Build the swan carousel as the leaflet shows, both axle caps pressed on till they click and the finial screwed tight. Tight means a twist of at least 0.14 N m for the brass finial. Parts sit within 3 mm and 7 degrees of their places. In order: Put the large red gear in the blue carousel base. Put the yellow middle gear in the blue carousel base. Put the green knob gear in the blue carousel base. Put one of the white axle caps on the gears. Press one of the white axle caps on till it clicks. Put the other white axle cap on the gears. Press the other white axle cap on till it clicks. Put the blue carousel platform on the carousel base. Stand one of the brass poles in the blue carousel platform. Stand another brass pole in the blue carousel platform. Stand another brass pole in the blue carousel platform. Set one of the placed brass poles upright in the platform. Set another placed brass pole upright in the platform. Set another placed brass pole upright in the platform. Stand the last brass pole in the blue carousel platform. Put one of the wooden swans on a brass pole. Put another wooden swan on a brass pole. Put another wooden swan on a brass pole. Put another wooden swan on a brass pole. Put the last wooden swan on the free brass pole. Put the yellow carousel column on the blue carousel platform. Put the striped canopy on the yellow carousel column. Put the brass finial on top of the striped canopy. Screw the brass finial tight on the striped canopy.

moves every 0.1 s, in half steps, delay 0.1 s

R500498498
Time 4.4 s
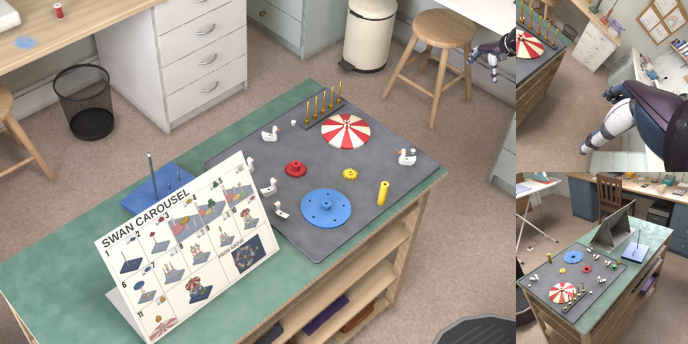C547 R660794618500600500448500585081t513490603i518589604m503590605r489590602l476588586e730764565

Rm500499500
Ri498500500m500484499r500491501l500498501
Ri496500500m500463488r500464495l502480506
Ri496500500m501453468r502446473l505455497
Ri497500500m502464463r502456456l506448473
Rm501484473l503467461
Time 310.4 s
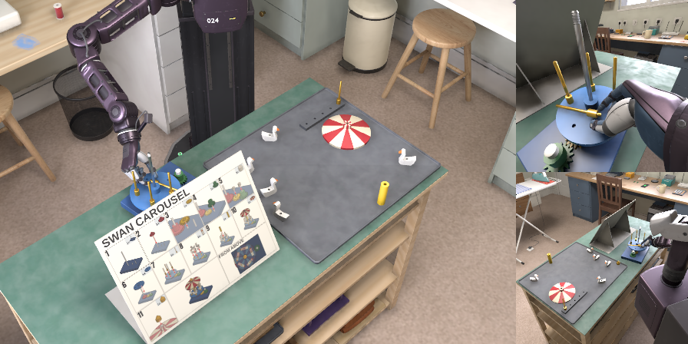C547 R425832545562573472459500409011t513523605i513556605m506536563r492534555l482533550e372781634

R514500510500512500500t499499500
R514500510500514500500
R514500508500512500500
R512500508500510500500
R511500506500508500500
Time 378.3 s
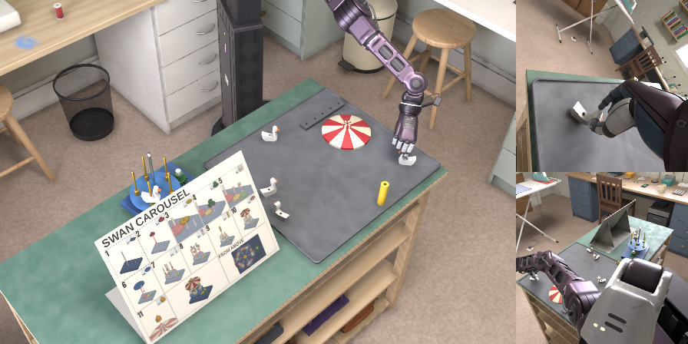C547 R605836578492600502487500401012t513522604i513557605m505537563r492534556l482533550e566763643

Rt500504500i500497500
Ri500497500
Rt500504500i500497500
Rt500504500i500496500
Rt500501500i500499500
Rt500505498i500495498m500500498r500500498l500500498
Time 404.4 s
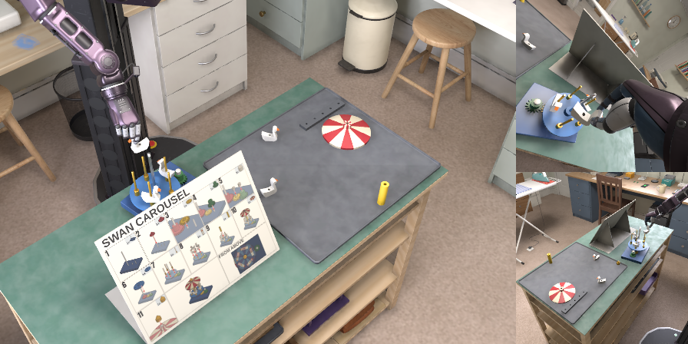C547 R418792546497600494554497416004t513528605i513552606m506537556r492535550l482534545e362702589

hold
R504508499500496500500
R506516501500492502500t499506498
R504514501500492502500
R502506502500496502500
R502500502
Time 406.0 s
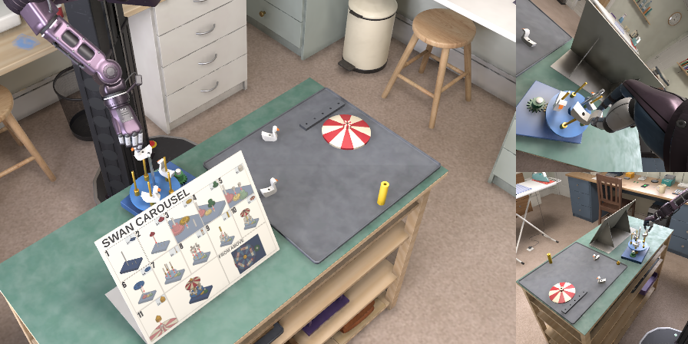C547 R418799546498600495553497415004t513528605i513552606m506537556r492535550l482534545e361710586

R502504502
hold
hold
hold
R500498502
R498498500e493506503
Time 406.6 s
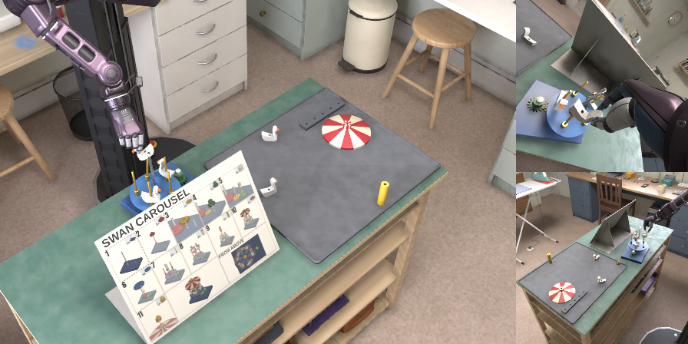C547 R419800546498600495553497415004t513528605i513552606m506537556r492535550l482534545e361711585

R496498499e491510504
R493498497e487508507
R491498498
R491500498
R494500499
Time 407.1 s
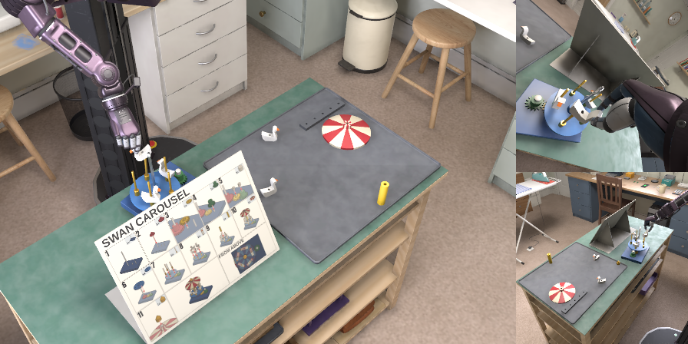C547 R417800545498600495553497415004t513528605i513552606m506537556r492535550l482534545e358712587

R496500499
R498500498
R498498498
hold
hold
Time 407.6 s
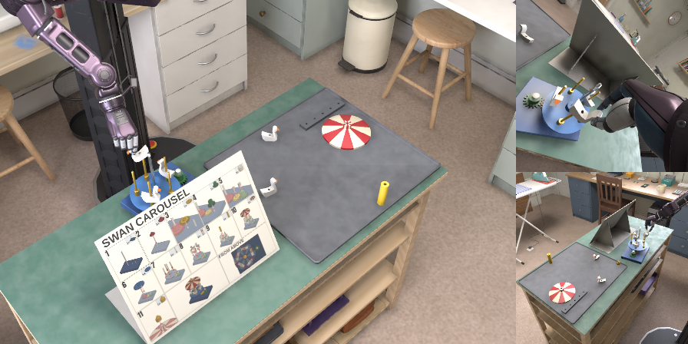C547 R415800544498600495553497415004t513528605i513552606m506537556r492535550l482534545e358712587

hold
R503500504t500509497i501491497r500500499l500500499
R503498504t500510497m500501499
R505496503i501490497m500501498r500501498l500501498
R505492503t501510497
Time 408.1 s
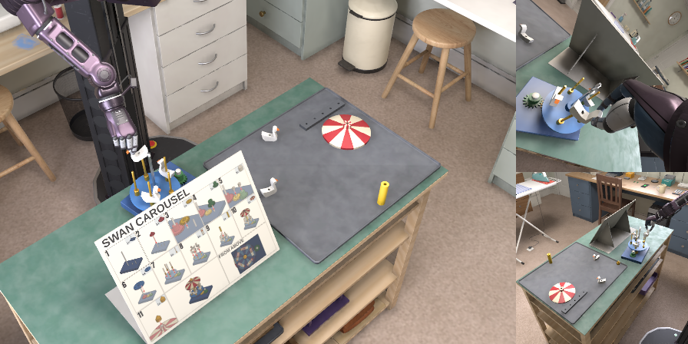C547 R415800544498600495553497415004t513528605i513552606m506537555r492535549l482534544e358712587

R503486504
R503480504498500502500
R507480505496500509500
R512482508493498516500
R516484509490496520500
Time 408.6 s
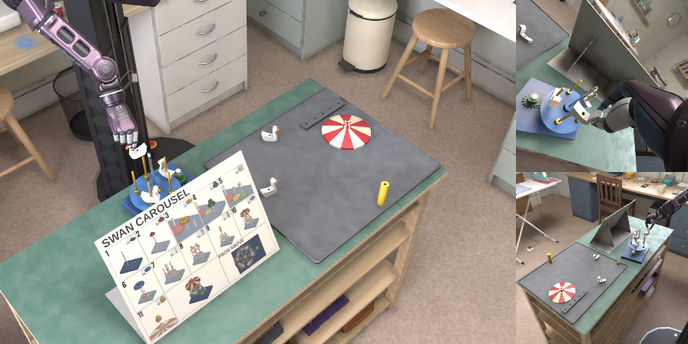C547 R416796545495600493553497415004t513528605i513552606m506538554r492536548l482535543e359708588

R516486509490496520500
R516486507490496520500
R514486508490496520500
R509490506
R505496503497500507500
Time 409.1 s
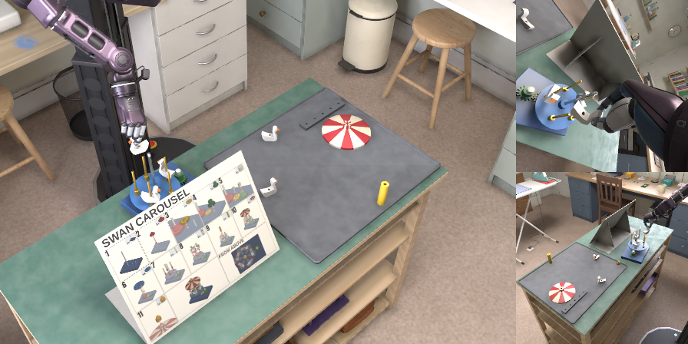C547 R418792546478596484556499417004t513528605i513552606m506538554r492536548l482535543e365705585

hold
hold
hold
R502500502503500493500
R503500504506500489500
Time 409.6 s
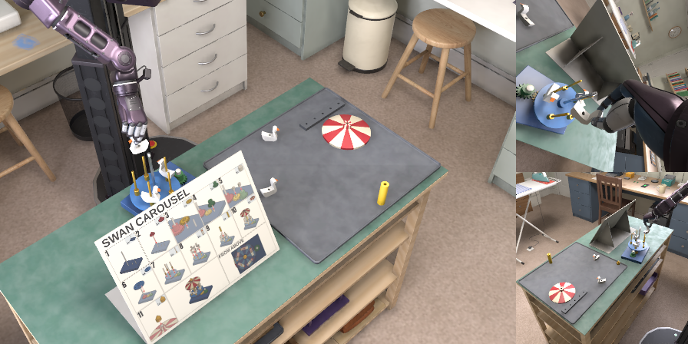C547 R418792546477596484556500417004t513528605i513552606m506538554r492536548l482535543e366705584

R500502502508500486500
R500502502508500486500
hold
hold
hold
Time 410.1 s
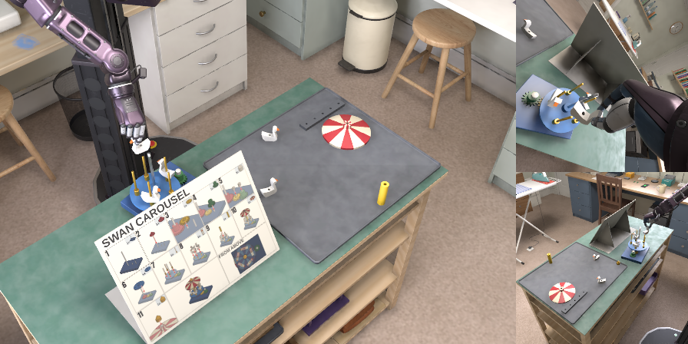C547 R419793546486598489556499417004t513528605i513552606m506538554r492536548l482535543e363705586

R500510500502500498500
R498520500
R500524500502500498500
R502520502
R502514502
R502508502
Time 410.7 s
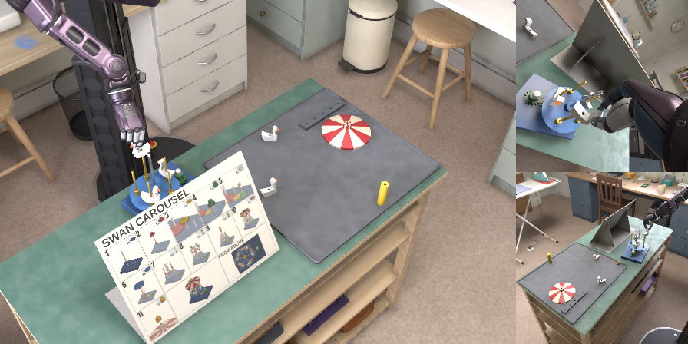C547 R418797546488599490556499417004t513528605i513552606m506538554r492536548l482535543e363708585

R502504502
hold
hold
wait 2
R503502504
hold
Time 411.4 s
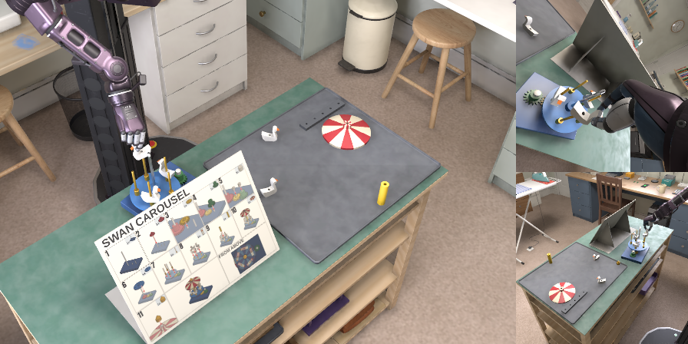C547 R418798546488599490556499417004t513528605i513552606m506538554r492536548l482535543e363709584

R502504502
R502504502
R502504502
hold
hold
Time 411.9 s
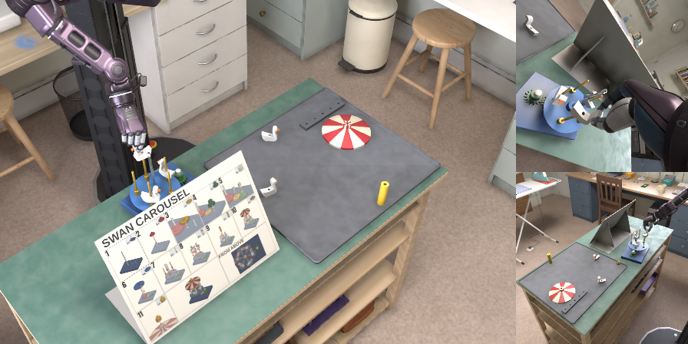C547 R419799546488599490556499417004t513528605i513552606m506538554r492536548l482535543e363710584

hold
R500502502
R500506502
R502508502
R502508502
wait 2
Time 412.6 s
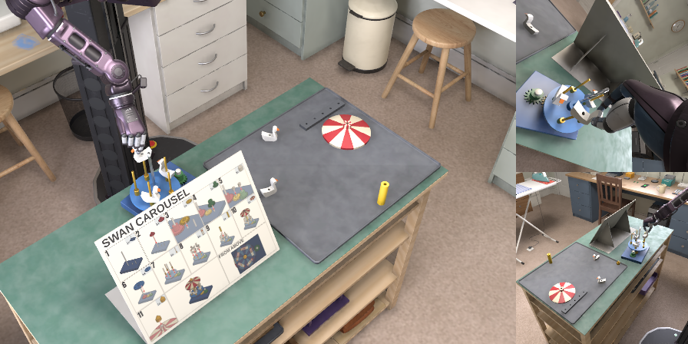C547 R418801546488599490556499417004t513528605i513552606m506538554r492536548l482535543e363711583

hold
R503516504
R502532502
R504548501
R502552502
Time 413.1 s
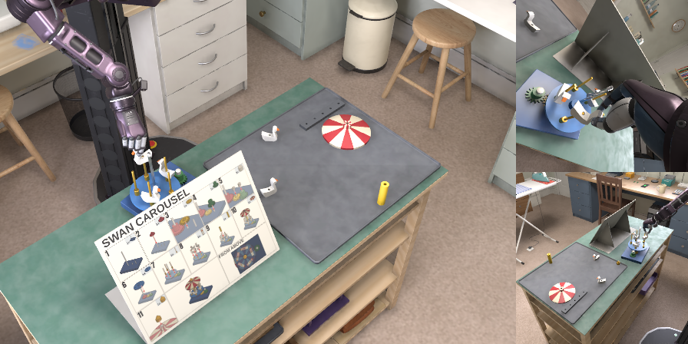C547 R418804546488599490556499417004t513528605i513552606m506538554r492536548l482535543e364714582

R502550502e505546485
R503544504500502500500e498546490
R503534504e495542495
R503522504e492532500
R502512502
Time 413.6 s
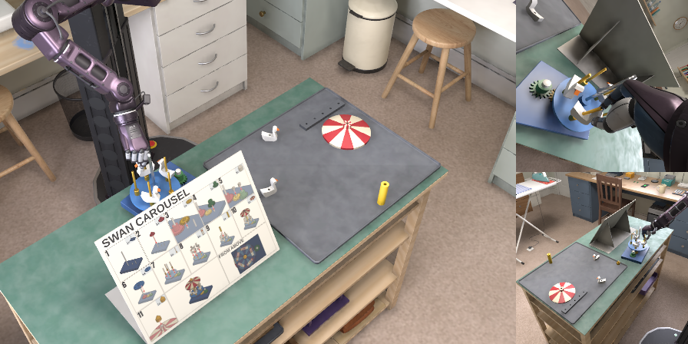C547 R419816546488599490555499417004t513528605i513552606m506538554r492536548l482535543e364724579

hold
hold
hold
R500498502t500505499i501495499
R500496502t501500500i500499500
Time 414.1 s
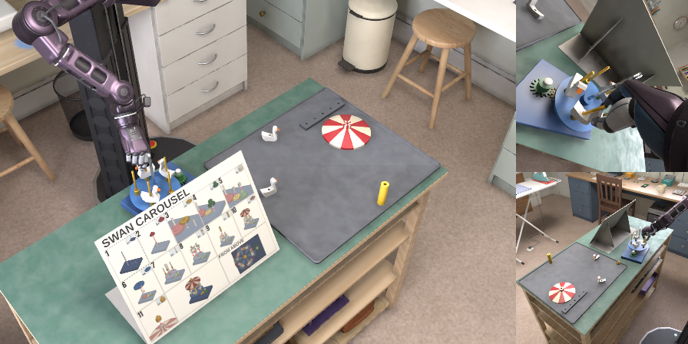C547 R419817546488599490555499417004t513528605i513552606m506538554r492536548l482535543e364727579

Rt500498500i500502500
Rt500496500i500504500
Rt500490499i500509499m500500502r500500501l500500501
Rt500491499i500507499m500499503r500498503
Rt500495500i500504500m500500505r500497504l501498503
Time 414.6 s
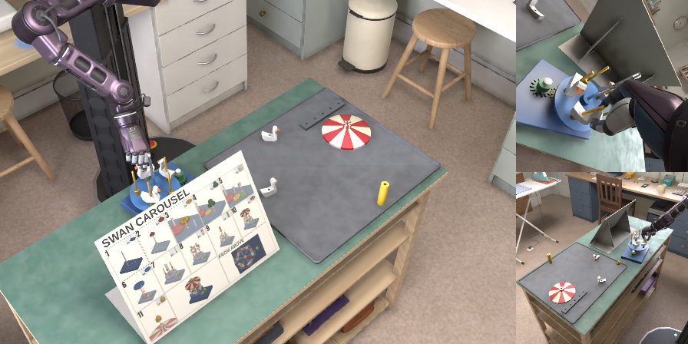C547 R419817546488599490555499417014t513521605i513558606m506538555r492536548l481535544e363726579

Rt500499500m500500505r500499505l501497504
R502492502m500500505l501498504
R502482502502500502500i500499500r500501503l500500503
R501470504r500500502l500500502
R499460506
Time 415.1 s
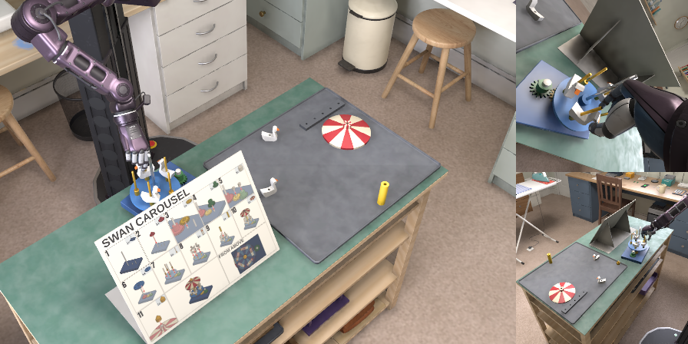C547 R419815546488599491555500417018t513518604i513561606m506537561r492535554l482533549e363725579

R502454512m500499501l500500501
R507452517
R523456524
R541460531498502502500
R564470535497502505500
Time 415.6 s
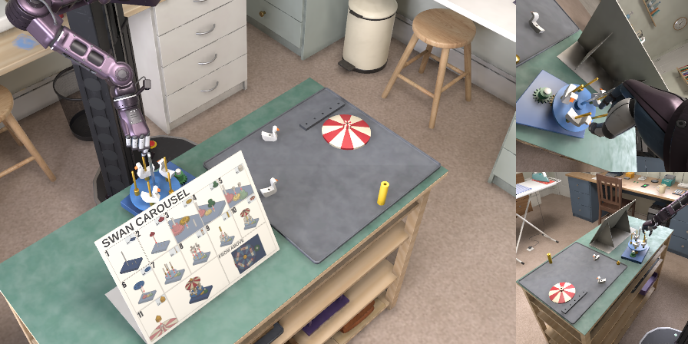C547 R421804550487599491555500417017t513518604i513560606m506536562r492534555l482533550e361718582

R586480535495500507500e553530459
R603492527495500507500e573546447
R616502519495500507500e595556443
R620510512495502507500e612562448
R623518507496502509500
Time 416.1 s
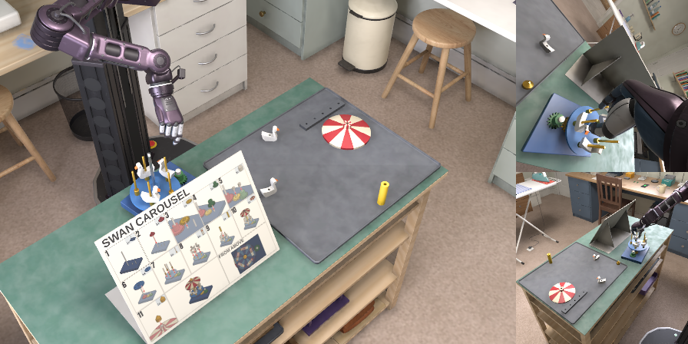C547 R444801556482598488554500416017t513518604i513560606m506536562r492534555l482533550e376726572

R618520502495500507500
R609522496495500505500
R600522491495500505500
R603526486495502505500e606536500
R611530483495500505500e616530510
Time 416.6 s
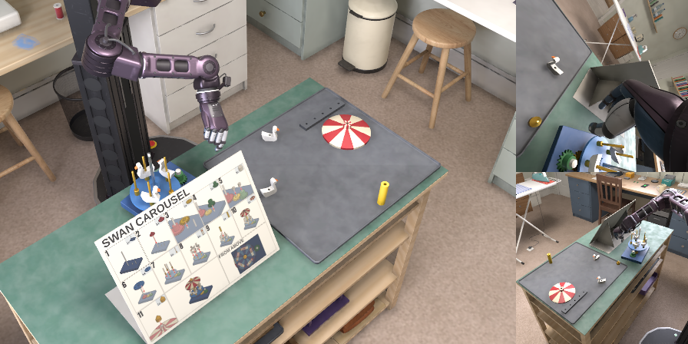C547 R471806555476596485553501415017t513518604i513560606m506536562r492534555l482533550e404740566

R617534482495500505500e622524520
R615542484495500505500e622518530
R607542484494500503500e617516539
R597542486
R580544491
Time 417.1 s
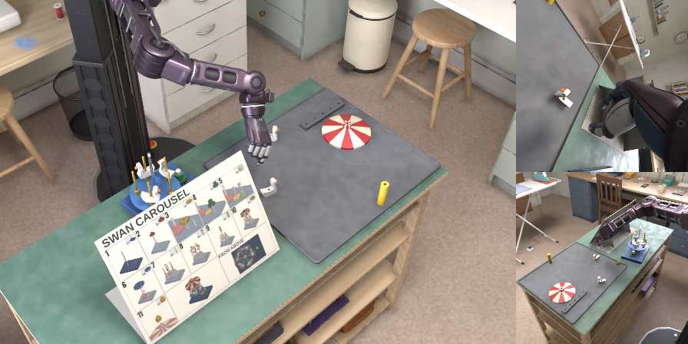C547 R499816551471594483553501415017t513518604i513560606m506536562r492534555l482533550e434746572

R560544495
R536538497
R516528497
R504516497
hold
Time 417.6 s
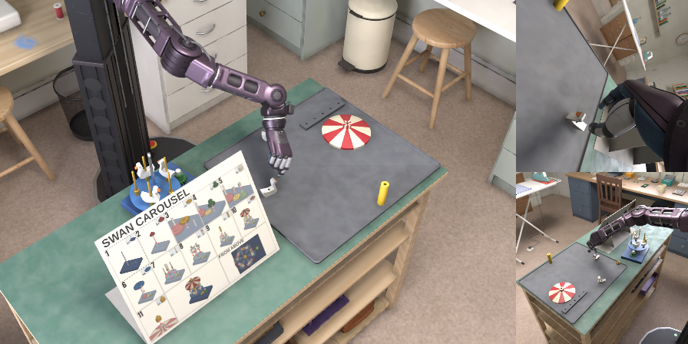C547 R510825550471594482553500415017t513518604i513560606m506536562r492534555l482533550e449753581

hold
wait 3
R496498501
hold
hold
hold
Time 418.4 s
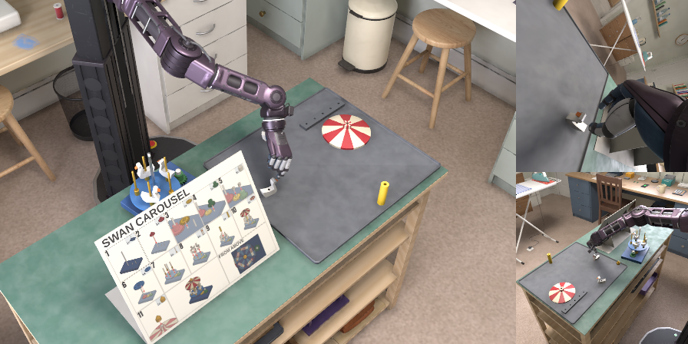C547 R510826549471594482553500415017t513518604i513560606m506536562r492534555l482533550e449754582

R496520503500502500500t500501500i500498500
R496540501500504500500t500506499i500493499m500500499l500500499
R496546503t500501500i500498500m499500500l501500500
R498536502t500505499i500495499m500500499
R500524502t500499500i500502500m500500501l500500501
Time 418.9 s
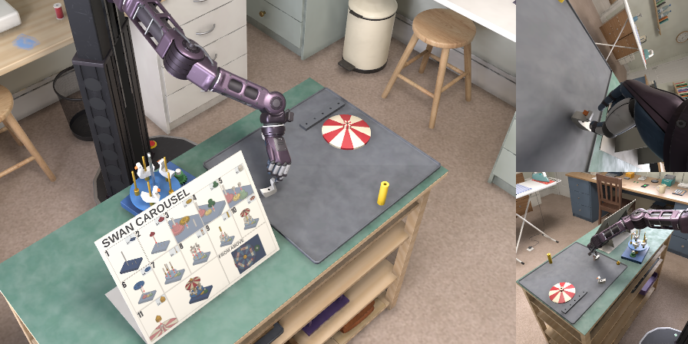C547 R510832549471594483551500414012t513522604i513556605m506536562r492534555l482533549e451757584

R498514502
hold
R498500502
hold
hold
hold
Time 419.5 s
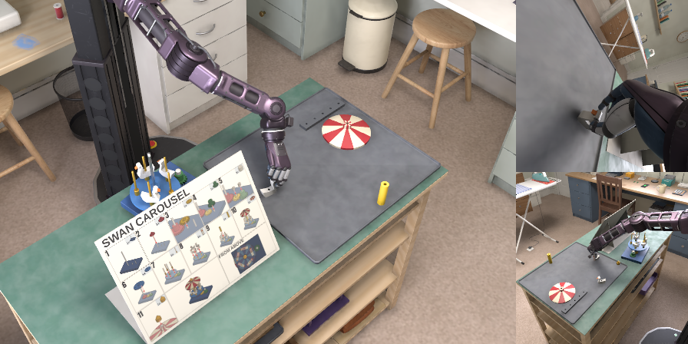C547 R510836549471594483551500414014t513521604i513558605m506536563r492534555l482533550e452760586

Rt500504500i500496500
hold
Ri500495500
Rt500503500i500495500
Rt500503500i500495500
Ri501495500
